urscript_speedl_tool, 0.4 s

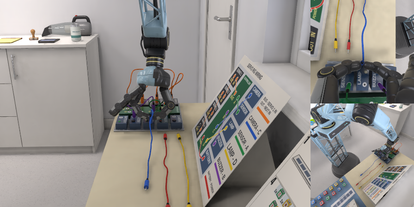R -23 416 1029, -9 90 -42, -100 -10 0, 4, tips 0 -15 158, 30 126 156, 0 12 161, -30 125 156. Base. Camera 463, -1 33 94, 100 2 0

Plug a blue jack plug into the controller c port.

speedl(in_tool([-0.021, 0.004, -0.034, 0.09, -0.44, 0.05]), a=5)
rq_move(255)
set_thumb([0.000, 0.000, 0.000])
set_index([0.000, 0.000, 0.000])
set_middle([0.000, 0.000, 0.000])
set_ring([0.000, 0.000, 0.000])
set_base([0.000, 0.000, 0.003])
